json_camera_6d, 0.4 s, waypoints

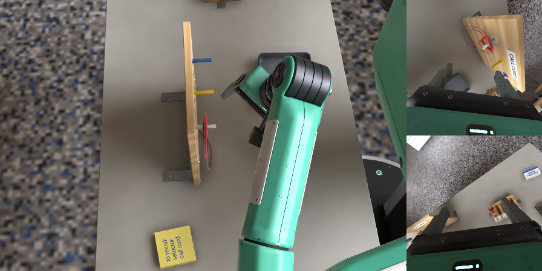R 94 -575 1142, -73 42 54, 18 -64 75, 110. L 81 -46 1022, -34 17 93, -72 -68 -14, 88. Base. Camera 1122, -4 -46 -89
{"right": {"position": [0.094, -0.575, 1.142], "rotation": [-0.655, -0.647, -0.390, 0.185, -0.637, 0.748], "gripper": 0.110}, "left": {"position": [0.081, -0.046, 1.022], "rotation": [-0.608, 0.711, -0.353, -0.719, -0.682, -0.136], "gripper": 0.088}, "base": [0.000, 0.000, 0.000]}

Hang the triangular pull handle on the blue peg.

{"right": {"position": [0.094, -0.575, 1.143], "rotation": [-0.655, -0.647, -0.390, 0.184, -0.638, 0.748], "gripper": 0.110}, "left": {"position": [0.078, -0.037, 1.042], "rotation": [-0.780, 0.364, -0.508, -0.467, -0.880, 0.087], "gripper": 0.067}, "base": [0.000, 0.000, 0.000]}
